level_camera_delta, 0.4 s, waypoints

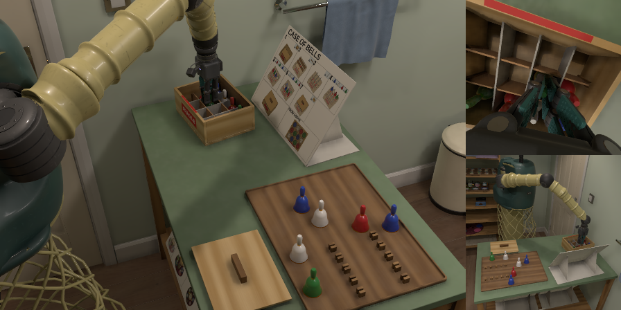R -121 1043 1639, 0 100 0, -47 0 89, 8. Base. Camera 1125, -2 62 78, 100 4 0

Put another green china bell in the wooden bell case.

R501501500500500500512 B500500500
